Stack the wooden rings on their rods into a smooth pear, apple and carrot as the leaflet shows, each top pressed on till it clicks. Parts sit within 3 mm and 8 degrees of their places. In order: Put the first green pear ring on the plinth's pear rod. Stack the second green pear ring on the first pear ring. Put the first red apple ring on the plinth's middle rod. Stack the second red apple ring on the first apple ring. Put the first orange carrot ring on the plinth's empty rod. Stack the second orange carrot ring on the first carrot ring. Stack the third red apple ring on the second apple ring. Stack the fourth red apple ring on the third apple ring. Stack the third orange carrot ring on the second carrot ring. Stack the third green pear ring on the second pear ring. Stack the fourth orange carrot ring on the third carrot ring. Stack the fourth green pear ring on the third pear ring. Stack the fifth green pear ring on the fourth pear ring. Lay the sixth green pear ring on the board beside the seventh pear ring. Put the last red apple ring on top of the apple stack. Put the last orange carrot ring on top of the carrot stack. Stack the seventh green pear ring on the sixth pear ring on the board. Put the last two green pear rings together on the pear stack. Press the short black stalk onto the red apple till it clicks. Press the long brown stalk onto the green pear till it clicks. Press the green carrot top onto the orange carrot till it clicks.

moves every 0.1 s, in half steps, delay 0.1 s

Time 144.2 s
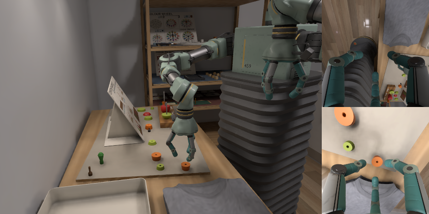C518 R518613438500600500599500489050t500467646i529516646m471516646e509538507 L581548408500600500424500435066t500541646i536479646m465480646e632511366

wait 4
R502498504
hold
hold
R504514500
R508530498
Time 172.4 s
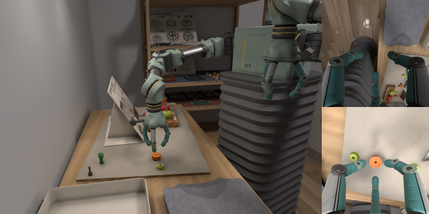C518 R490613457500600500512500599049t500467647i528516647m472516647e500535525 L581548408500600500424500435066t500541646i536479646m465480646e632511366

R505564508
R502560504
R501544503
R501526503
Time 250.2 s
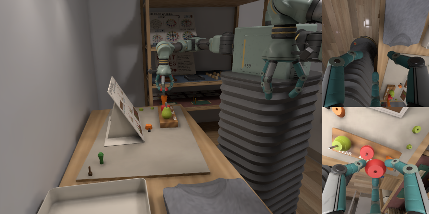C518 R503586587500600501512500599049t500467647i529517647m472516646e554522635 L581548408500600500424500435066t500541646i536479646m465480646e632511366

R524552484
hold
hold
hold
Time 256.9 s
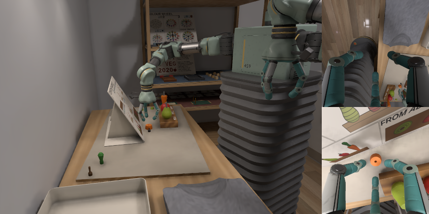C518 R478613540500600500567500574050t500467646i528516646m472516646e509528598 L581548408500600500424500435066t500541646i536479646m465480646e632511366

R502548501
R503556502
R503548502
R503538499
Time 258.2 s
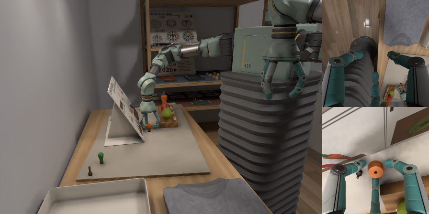C518 R478626540500600500567500574048t500468646i528516646m472516646e509534594 L581548408500600500424500435066t500541646i536479646m465480646e632511366

Rt500504500i496498500m504498500
Rt500504500
Rt500504500i497498500m504498500
Rt500504500i496498500m504498500
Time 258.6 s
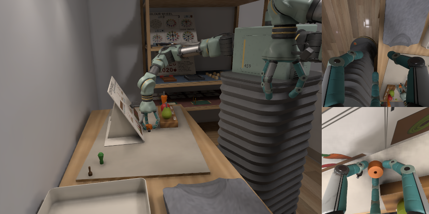C518 R478626540500600500567500574040t500473646i524514646m475515646e509534594 L581548408500600500424500435066t500541646i536479646m465480646e632511366

Rt500504500
Rt500501500i500501500m500499500
Rt500503498i496498498m504497498
Rt500506497i492495496m509495496
Rt500508497i489493496m511493496
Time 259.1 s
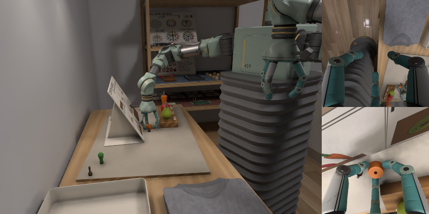C518 R478626540500600500567500574037t500475647i523514646m476514646e509534594 L581548408500600500424500435066t500541646i536479646m465480646e632511366

Rm511494496
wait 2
R503496499
R503492499t500508497
R502486501
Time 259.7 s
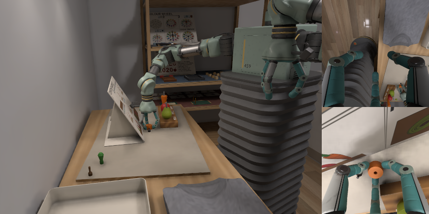C518 R478626540500600500567500574035t500476646i522512646m477513646e509534594 L581548408500600500424500435066t500541646i536479646m465480646e632511366

R502480501
R502468501
R502458501
R502440501
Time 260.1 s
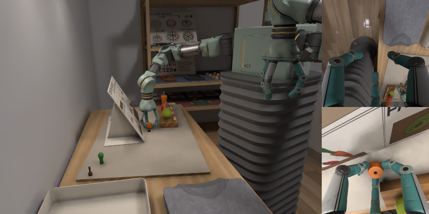C518 R478623540500600500567500574035t500476646i522512646m477513646e509533595 L581548408500600500424500435066t500541646i536479646m465480646e632511366

R503422502
R507402511
R513388524500498500500e519448537
R521386546500496500500
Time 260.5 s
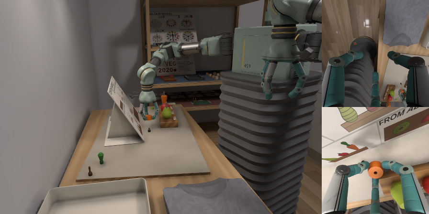C518 R479610541500600500567500574035t500476646i522512646m477513646e510528598 L581548408500600500424500435066t500541646i536479646m465480646e632511366

R531394565
R540410585500494500500
R545426600
R549442609501494498500
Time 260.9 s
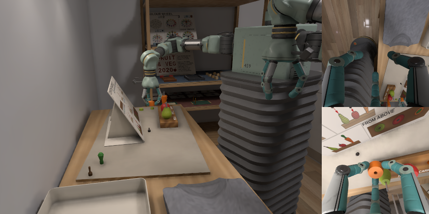C518 R483594552499600500565501576035t500476646i522512646m477513646e518521609 L581548408500600500424500435066t500541646i536479646m465480646e632511366

R552454616
R552464618501496498500
R554472619500496500500
R554478619500494500500
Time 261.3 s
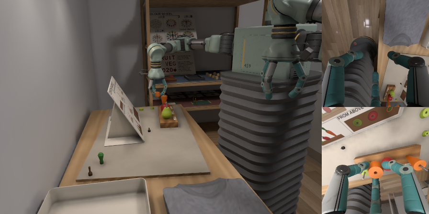C518 R491586571500600500563500577035t500476646i522512646m477513646e533520624 L581548408500600500424500435066t500541646i536479646m465480646e632511366

R556482620e611520556
R556486620501496498500
R555490618501496498500
R547494603501496498500
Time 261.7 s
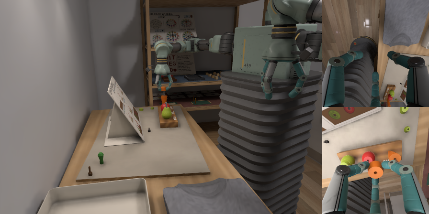C518 R500584590500600499561501579035t500476646i522512646m477513646e553523635 L581548408500600500424500435066t500541646i536479646m465480646e632511366

R540494585i490493495m510496496
R524494552502498501500
R514496527
hold
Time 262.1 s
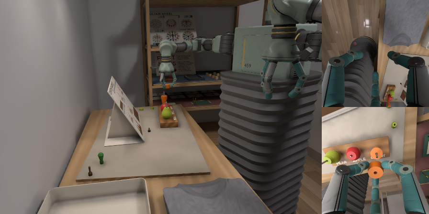C518 R506583604500600499560500580035t500476646i522512646m477513646e566523639 L581548408500600500424500435066t500541646i536479646m465480646e632511366

hold
hold
R503496499
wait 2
R502496497i490494496m509495497
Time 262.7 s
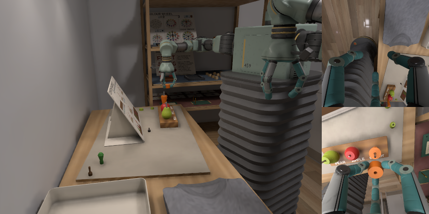C518 R506583604500600500560500580035t500476646i522512646m478513646e568523639 L581548408500600500424500435066t500541646i536479646m465480646e632511366

hold
hold
R503496499
hold
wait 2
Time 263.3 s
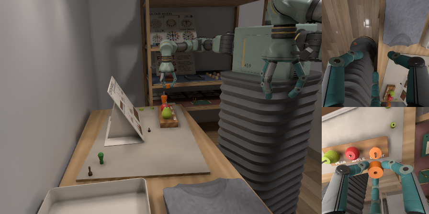C518 R506583604500600500560500580035t500476646i522512646m477513646e567523639 L581548408500600500424500435066t500541646i536479646m465480646e632511366

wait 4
R483512501
R467524504
R467530504
R480524502
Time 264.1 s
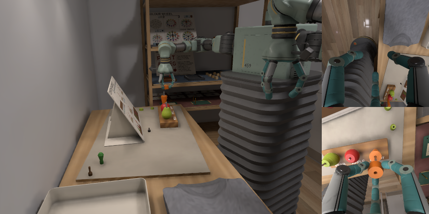C518 R503586604500600500560500580035t500476646i522512646m477513646e565523639 L581548408500600500424500435066t500541646i536479646m465480646e632511366

R495518501
R502512501
R504514500e498510499
R503518499
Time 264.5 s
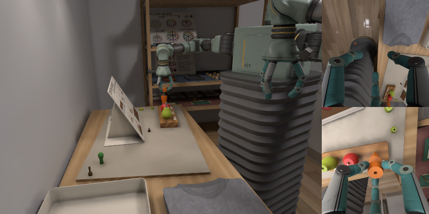C518 R501589605500600500560500580035t500476646i522512646m477513646e563524638 L581548408500600500424500435066t500541646i536479646m465480646e632511366

R501528498
R503534499
R503530499
R503520499t500506498i492496497m507495498
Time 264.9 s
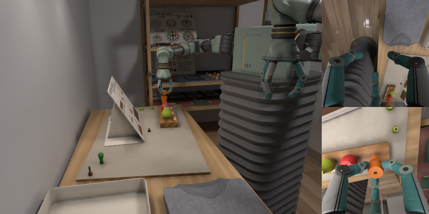C518 R501594605500600500560500580035t500476646i522512646m477513646e563525638 L581548408500600500424500435066t500541646i536479646m465480646e632511366

Rt500502499i497499499m502498499
Rt500499500i501500500m499500500
Rt500498500i502501500m499501500
Rt500497500i503501500m498502500
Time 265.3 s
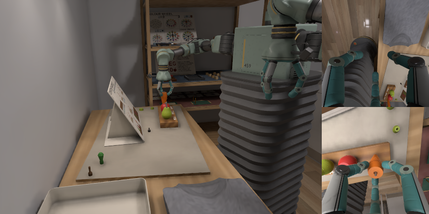C518 R501596605500600500560500580037t500474646i523513646m476513646e562525638 L581548408500600500424500435066t500541646i536479646m465480646e632511366

Rt500496500i503502500m497502500
Ri503501500
Rt500497500i503501500
Rt500498500i502501500
hold
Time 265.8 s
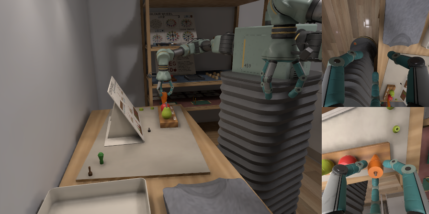C518 R501596605500600500560500580045t500470646i527515646m473516646e562525638 L581548408500600500424500435066t500541646i536479646m465480646e632511366

hold
Rt500499500i500501500
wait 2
R503488499
R503478499
R503460499
R502444501
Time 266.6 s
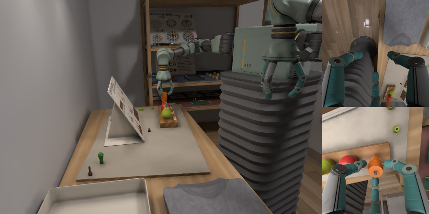C518 R501595605500600500560500580047t500468646i527516646m473516646e562525638 L581548408500600500424500435066t500541646i536479646m465480646e632511366

R500428504500498500500e502494501
R495424509500496500500
R484450518500496500500
R477490526500496500500
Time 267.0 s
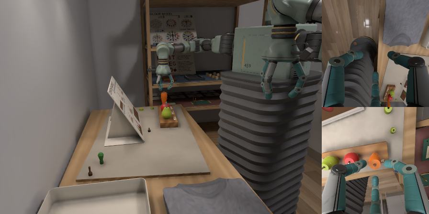C518 R501585605499600500559500581047t500468646i527516646m473516646e563524638 L581548408500600500424500435066t500541646i536479646m465480646e632511366

R481524524500496500500
R489538514500496500500
R497530505
R502514501
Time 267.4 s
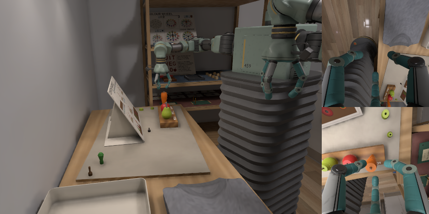C518 R497586609500600500557500582047t500468646i527516646m473516646e562523638 L581548408500600500424500435066t500541646i536479646m465480646e632511366

hold
hold
hold
Rt500493502i507504502m493504502
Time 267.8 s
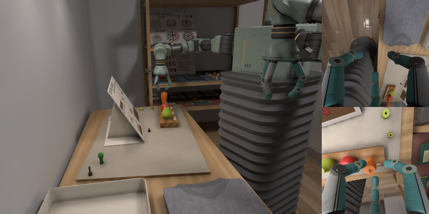C518 R497589609500600500557500582047t500468646i527516646m473516646e561523638 L581548408500600500424500435066t500541646i536479646m465480646e632511366

Rt500477505i521512505m480512505
Rt500462503i534520502m466520502
Rt500461499i536521498m463521498
Rt500471496i526515496
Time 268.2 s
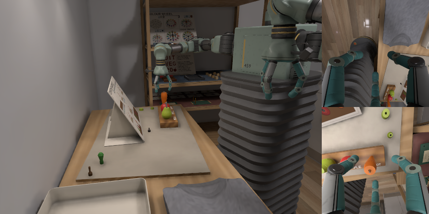C518 R497589609500600500557500582103t500440651i551530651m449529651e561523638 L581548408500600500424500435066t500541646i536479646m465480646e632511366

Rm486508496
hold
Rt500498499
R501498503t500505500i497498500m503498500
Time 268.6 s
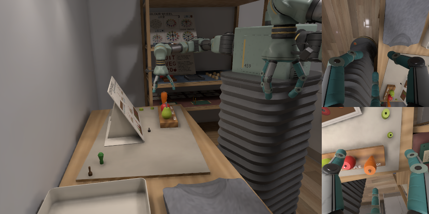C518 R497589609500600500557500582142t500419647i571541647m430541647e561523638 L581548408500600500424500435066t500541646i536479646m465480646e632511366

R489498514500494500500t500513500i490494500m510494500
R474502531500490500500m510494500
R453510551500484500500t500509499i492495499m509495499
R442522565500478500500t500506499i492495499m509495499e455498485
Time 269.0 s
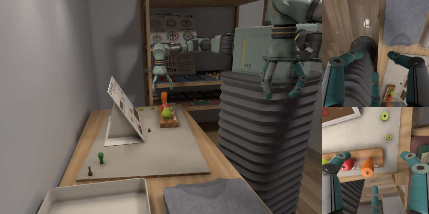C518 R494589612500600500554500584124t500431647i561535647m439535647e561523637 L581548408500600500424500435066t500541646i536479646m465480646e632511366

R438542568500474500500t500505500i491495500m510495500e449504481
R443560564502474501500t500505500i490494500m511494500
R454580552502474501500t500506500i490494500m511494500
R469590540502474501500t500507500i490494500m511494500
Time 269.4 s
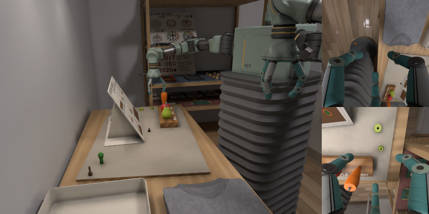C518 R484597623501600499542500591104t500437647i551529647m450529647e553523635 L581548408500600500424500435066t500541646i536479646m465480646e632511366

R483586525501478503500t500508500i490494500m511494499
R493572512501482503500t500508500i490494498m510494495
R499544506t500508500i490494494m510494492
Rt500508500i489494490m512493488
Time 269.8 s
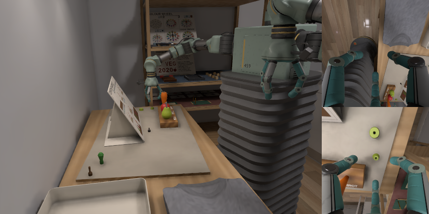C518 R480611627501600500530500595078t500446647i539522646m464521644e545523631 L581548408500600500424500435066t500541646i536479646m465480646e632511366

R503504499t500509499i489494488m510494490
Rt500512494i490495491m509494494
Rt500512490i491495495m508495498
Rt500512487i492495498m505497499
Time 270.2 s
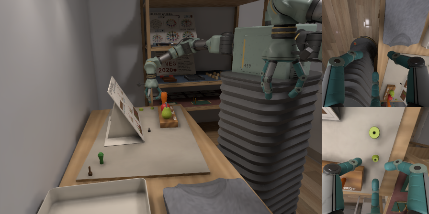C518 R480613627500600500529500596050t500459644i526515634m475514633e544524631 L581548408500600500424500435066t500541646i536479646m465480646e632511366

Rt500511491i495497500m505498500
Rt500509495i496498500
Rt500507499m502499500
Rt500506500
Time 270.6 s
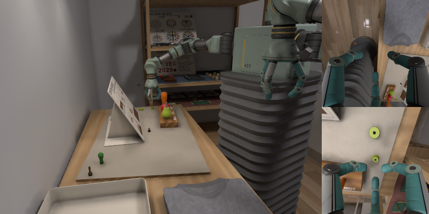C518 R480613627500600500529500596032t500472633i519511633m481511633e544524631 L581548408500600500424500435066t500541646i536479646m465480646e632511366

Rt500505500
hold
hold
R501530498t500501500
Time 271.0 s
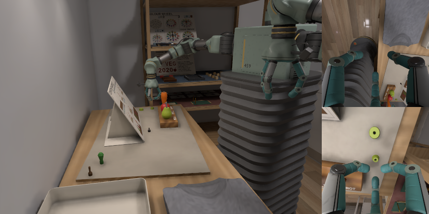C518 R480613627500600500529500596028t500478633i519511633m481511633e544524631 L581548408500600500424500435066t500541646i536479646m465480646e632511366

R498562499
R498576499
R500568500
R502552501
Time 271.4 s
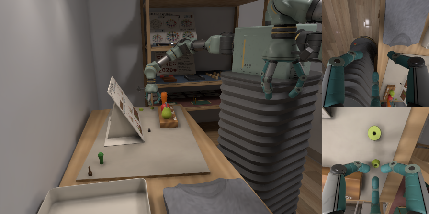C518 R480622627500600500529500596027t500478633i519511633m481511633e540524628 L581548408500600500424500435066t500541646i536479646m465480646e632511366

R503540499
R503526499
R503516499
R503510499
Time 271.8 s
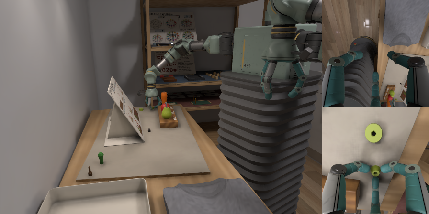C518 R480629627500600500529500596027t500478633i519511633m481511633e535525625 L581548408500600500424500435066t500541646i536479646m465480646e632511366

R503506499
R503504499
R503504499
R503504499500498500500
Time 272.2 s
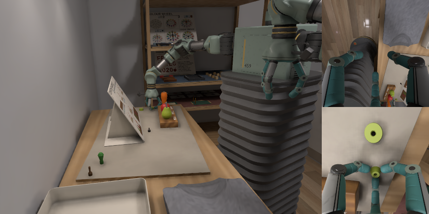C518 R480630627500600500529500596027t500479632i518511632m481511632e534526624 L581548408500600500424500435066t500541646i536479646m465480646e632511366

Rt500504500i496497500m504497500
hold
hold
Rt500503501i497498501m503498501
Rt500502499i496497498m504498498
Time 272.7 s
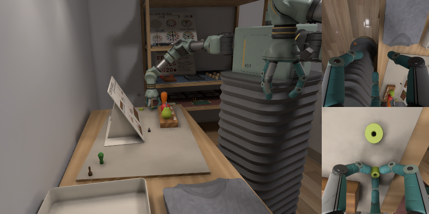C518 R480630627500600500529500596021t500482632i516510632m484509632e534526624 L581548408500600500424500435066t500541646i536479646m465480646e632511366

Rt500509494i487492490m513492490
Rt500516488i479487481m521488481
Rt500518487i476486479m523486479
hold
hold
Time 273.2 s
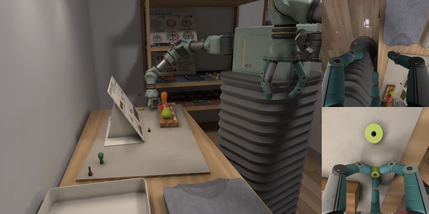C518 R480630627500600500529500596020t500482632i516509632m484509632e534526624 L581548408500600500424500435066t500541646i536479646m465480646e632511366

hold
R503500499
R503496499
R503494499
R503490499
R503488499
R503486499
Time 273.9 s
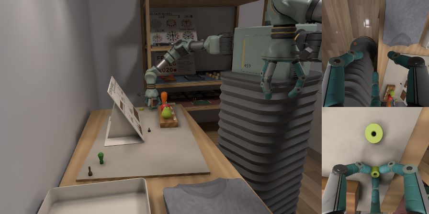C518 R480630627500600500528500596020t500482632i516509632m485509632e534525624 L581548408500600500424500435066t500541646i536479646m465480646e632511366

R504486500t500518487i476487480m523487481
R504488500t500517488i479488482
R502482501t500511495i485492489m516492488
R497478498i484492488m517492487
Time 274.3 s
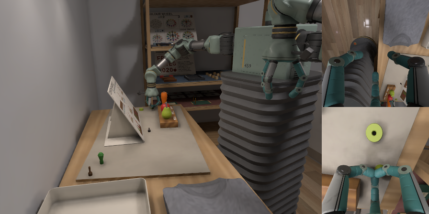C518 R480628627500600500528500596000t500491627i506502626m493503626e535525625 L581548408500600500424500435066t500541646i536479646m465480646e632511366

R491484495t500499506i501502507m499502506
Rt500500505i500501505m500501505
Rt500501504i499501504m501500504
Rt500505500i497499501m504498501
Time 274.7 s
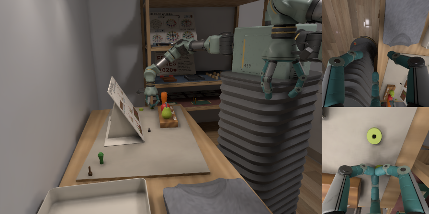C518 R479626627500600500528500596001t500491633i507503632m493504633e536525625 L581548408500600500424500435066t500541646i536479646m465480646e632511366

Rt500503498i496498498m504498497
R503488499t500504498m504498497
R504476500t500504497i496497497m505498496
R503454499t500501498i498499498m502499498
R503436499t500494499i505503499m496503499
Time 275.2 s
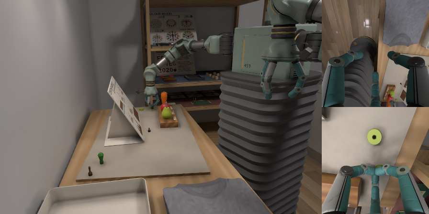C518 R478625626500600500528500596000t500492634i506503633m493504633e536525626 L581548408500600500424500435066t500541646i536479646m465480646e632511366

R503440499t500487501i511506500m490506499
Rt500488500i512507500m489507500
R503482499
hold
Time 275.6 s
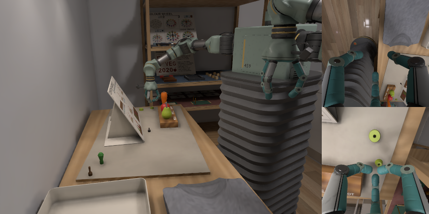C518 R479616627500600500528500596017t500482634i514508632m486508632e541524629 L581548408500600500424500435066t500541646i536479646m465480646e632511366

Rm498501500
hold
hold
hold
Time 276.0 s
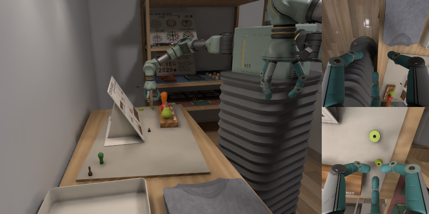C518 R479616626500600500528500596027t500479633i519511632m482511633e541523629 L581548408500600500424500435066t500541646i536479646m465480646e632511366

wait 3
R503494499500508500500
R503490499500516500500
R503486502500528500500
R505484503500536500500
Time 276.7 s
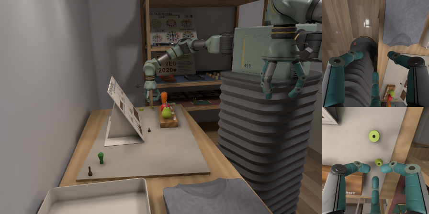C518 R479616626500600500532500595027t500479633i519511632m482511633e541523629 L581548408500600500424500435066t500541646i536479646m465480646e632511366

R506486506502542501500
R505486508502544501500
R505488510500544500500
R505490510500542500500
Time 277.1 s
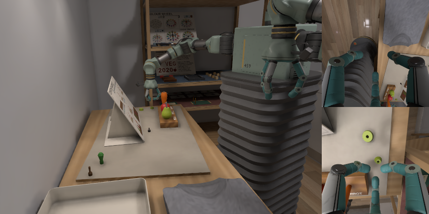C518 R479614627500600500552500586027t500479633i519511632m482511633e542523630 L581548408500600500424500435066t500541646i536479646m465480646e632511366

R505492510500538500500
R505494508500530500500
R504496505500520500500
R503496502
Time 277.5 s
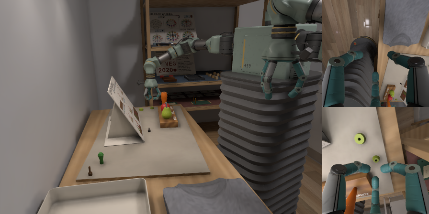C518 R479613629500600500569500572027t500479633i519511632m482511633e543523630 L581548408500600500424500435066t500541646i536479646m465480646e632511366

hold
hold
hold
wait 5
R503532499
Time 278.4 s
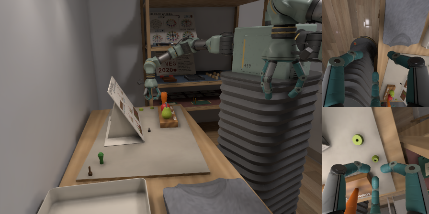C518 R479613630500600500572500569027t500479633i519511632m482511633e543523630 L581548408500600500424500435066t500541646i536479646m465480646e632511366

R503562499
R503576499
R502568501
R502552501
